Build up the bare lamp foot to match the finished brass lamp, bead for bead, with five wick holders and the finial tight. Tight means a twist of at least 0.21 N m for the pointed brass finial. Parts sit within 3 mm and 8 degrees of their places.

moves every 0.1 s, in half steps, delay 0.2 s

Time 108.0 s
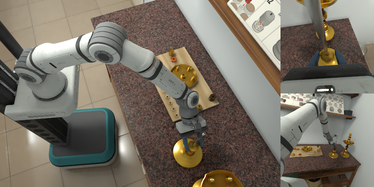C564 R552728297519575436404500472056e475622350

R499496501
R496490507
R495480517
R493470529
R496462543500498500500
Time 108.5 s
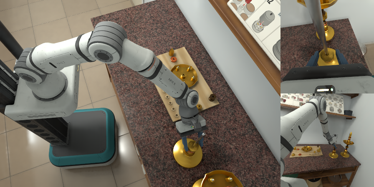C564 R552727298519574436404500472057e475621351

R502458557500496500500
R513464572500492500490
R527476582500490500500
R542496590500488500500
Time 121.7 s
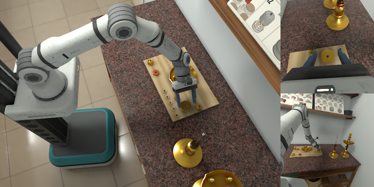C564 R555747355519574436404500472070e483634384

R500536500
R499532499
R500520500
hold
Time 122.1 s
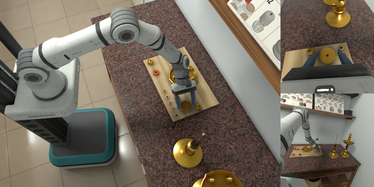C564 R555753355518574436404500472070e484639384

hold
hold
R500500500500500500474
hold
hold
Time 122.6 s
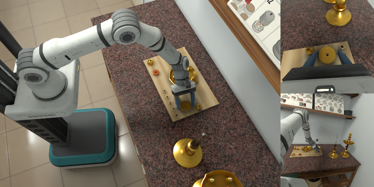C564 R555755355519574436404500472070e485641384

hold
hold
hold
hold
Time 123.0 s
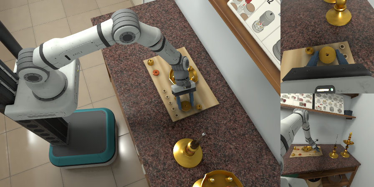C564 R555755355519574436404500472056e485641384

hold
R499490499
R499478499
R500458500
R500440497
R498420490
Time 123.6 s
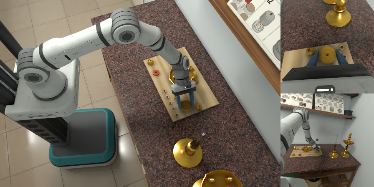C564 R555752355518575436404500472056e485639384

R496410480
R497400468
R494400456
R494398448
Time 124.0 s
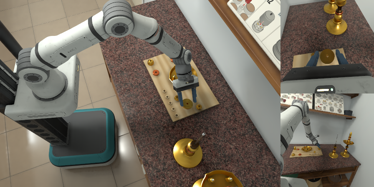C564 R555736352519574436404500472057e480629382

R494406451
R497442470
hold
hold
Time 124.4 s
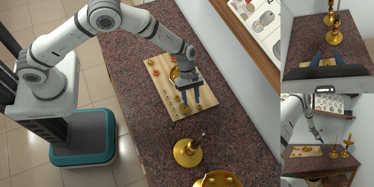C564 R554716342519574436404500472044e472615376

R500508506500500500526
R499518510
R501540523
R504560531
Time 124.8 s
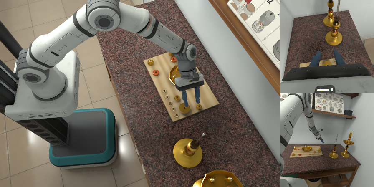C564 R554717343519575436404500472047e472614375

R504576539
R506584544
R504584539
R503576530
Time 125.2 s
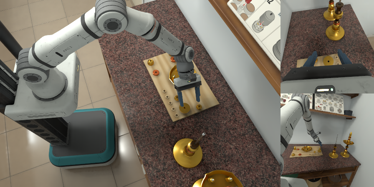C564 R554730349518575436404500472070e476621379

R501558517
R500542508
R502526504
R501514501
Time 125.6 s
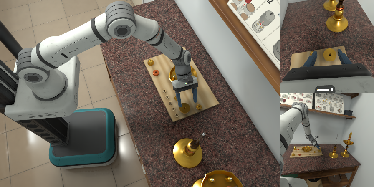C564 R555744355518574436404500472070e482632383

R500506500
hold
hold
hold
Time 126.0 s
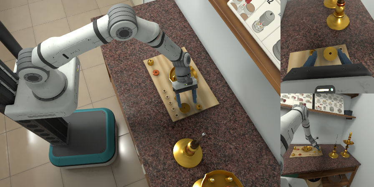C564 R555747355519575436404500472070e483635384

R497492497
R495488493
R493488490
R492492488
R494498489
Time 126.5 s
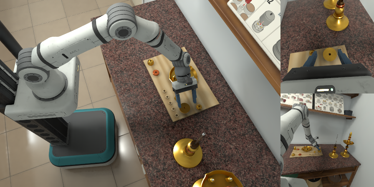C564 R555745354519575436404500472070e482634383

R493504490
R494508495
R497508497
hold
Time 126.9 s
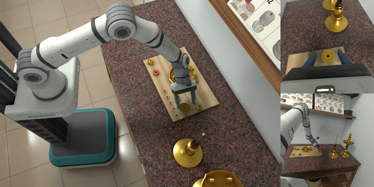C564 R553746352519575436404500472070e482632382

R501502499
hold
R500500500
hold
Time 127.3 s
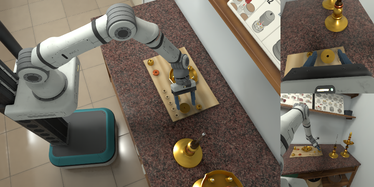C564 R554746352519575436404500472070e482633382

R499504501
R500510500
R500520500
R501528499
R499530499
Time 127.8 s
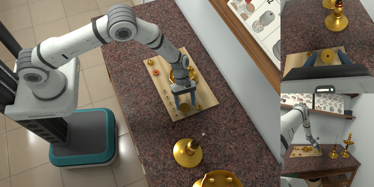C564 R554748352519575436404500472070e483634382

R500526500
R500518500
R500510500
R500504500
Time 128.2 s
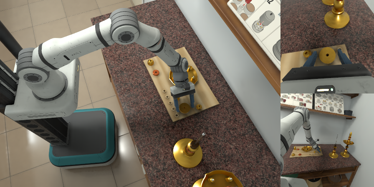C564 R554754352518575436404500472070e484638382

R500502500
R500500500500500500474
hold
hold
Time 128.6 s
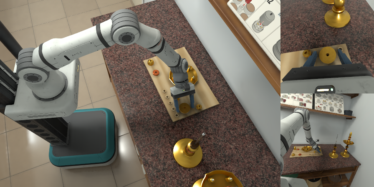C564 R554755352519575436404500472070e485639382

hold
hold
hold
hold
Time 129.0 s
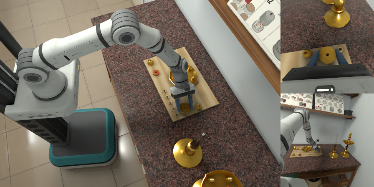C564 R554755352519575436404500472056e485639382

hold
R500492500
R500480500
R501460499
R500440497
R500420492
R499408483
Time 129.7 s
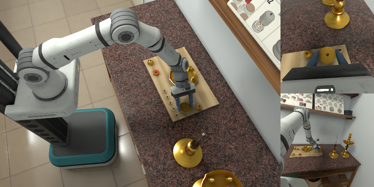C564 R554751352519575436404500472056e484637382

R497400470
R497398462
R498394455
R498392452
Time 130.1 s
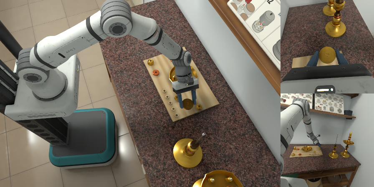C564 R554734348519575436404500472056e478624379

R498392449
R497394448
R498396446
R499396445
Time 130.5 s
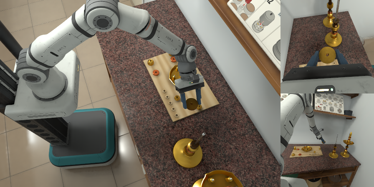C564 R553713339518575436404500472056e470612373

R499398439
R498400438
R497404432
R499410428
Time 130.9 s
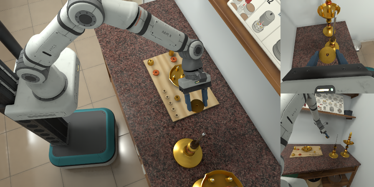C564 R553692327518575436404500472056e461602367

R500426424
R498444422
R497466427
R499482436499500499500
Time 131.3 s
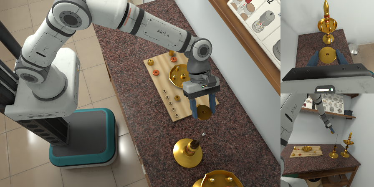C564 R552674312518575436404500472056e456598361

R500500453
R500508470
R498510485
R500508494
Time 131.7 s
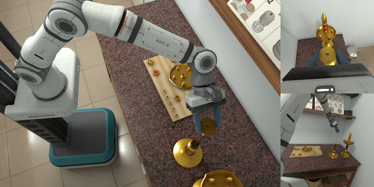C564 R552670299519575436404500472056e455598356

hold
R499500501
hold
hold
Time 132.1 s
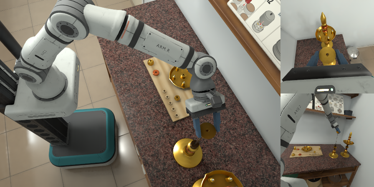C564 R552672297519574436404500472056e456599354

hold
hold
R500500500
R500504500
R500508500
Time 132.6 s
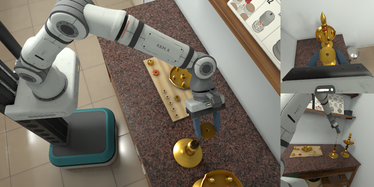C564 R552672297519574436404500472056e456599355

R497510500
R497508500
R499506501
R500504500
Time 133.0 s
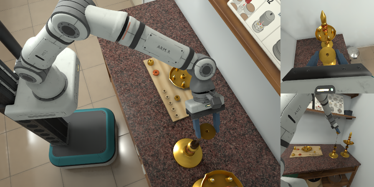C564 R553674297519574436404500472056e457600354

hold
hold
R500496500
R500498500
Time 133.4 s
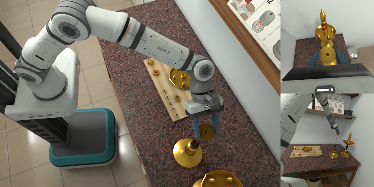C564 R552676297519574436404500472056e457600354

R500508500
R500524500
R500550500
R499572501
R500590500
R500590500
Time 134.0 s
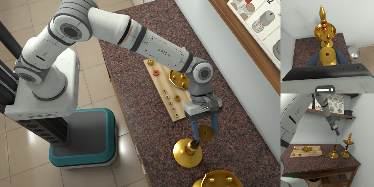C564 R552681297519574436404500472056e458601354

R499592501
R499588501
R497572500
R499550501
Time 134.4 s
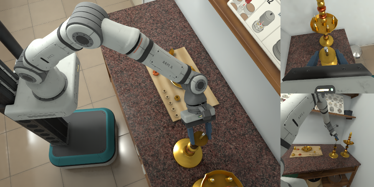C564 R552700297519574436404500472056e465608353

R497528500
R499514501
hold
hold
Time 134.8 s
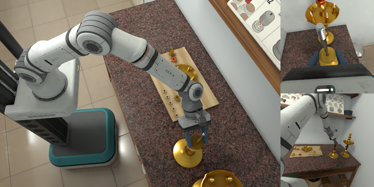C564 R552712297519574436404500472056e469613352

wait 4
R497494500
hold
hold
hold
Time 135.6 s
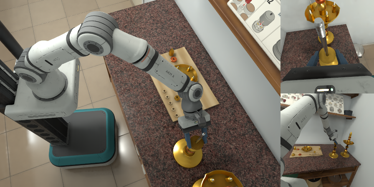C564 R552712297519574436404500472056e469613352

R500500500500500500511
hold
hold
hold
R499498501
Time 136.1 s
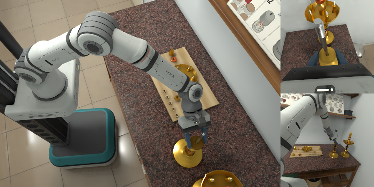C564 R552712297519574436404500472058e469613351

R497494506
R495486512
R492476523
R491466536
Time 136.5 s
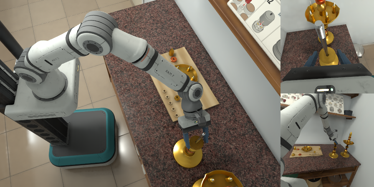C564 R552712297519574436404500472067e469613352

R491460554
R491462571500502500476
R495474594
R500492609500502500500
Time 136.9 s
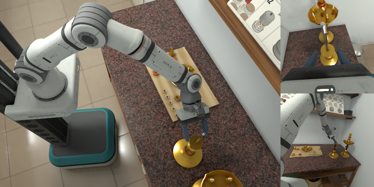C564 R551705304519574436404500472067e466608356

R503510623500504500500
R506526629
R511536630
R511544630501502501500
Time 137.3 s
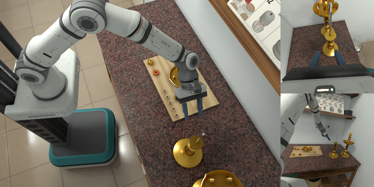C564 R550703326518574435404501474044e465606367

R511550627
R511554624500502500500
R510558621
R510560621500502500500
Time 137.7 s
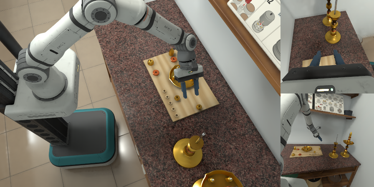C564 R552712353517575435403500475043e470612380

R512564620
R512566614500502500500
R510568604500502500500
R508566592500502500500
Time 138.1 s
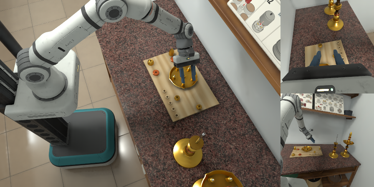C564 R555724378516574435403500476043e475625395

R507564572500502500500
R506558552
R504550531
R501538517501500499500
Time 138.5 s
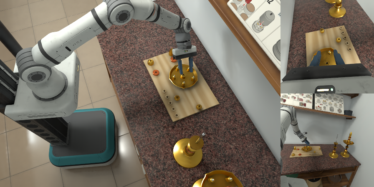C564 R557737397515574434402500478043e479641406

R499524507
R499512501
R500506500
hold
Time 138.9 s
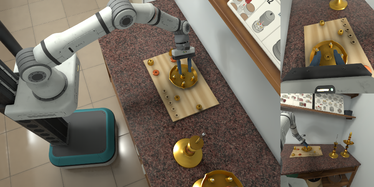C564 R557746402514574434402500479043e480648409

hold
hold
R499506499
R499516499
R501530499
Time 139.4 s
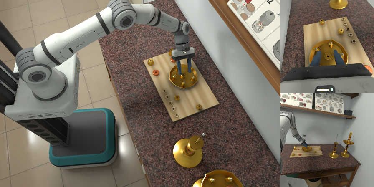C564 R557747402515574435402500478043e480649409

R501536499
R500532500
R499520499
R500508500
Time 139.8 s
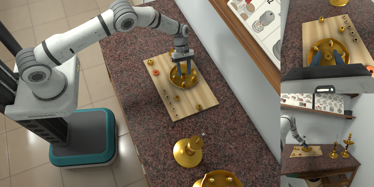C564 R557752401515574435402500479043e481653410

hold
hold
R500498500500500500474
hold
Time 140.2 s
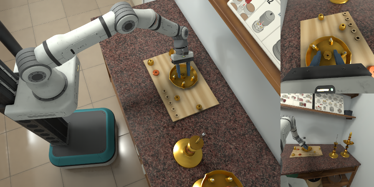C564 R557755401515574435402500478043e481655410

hold
hold
hold
R500500500
hold
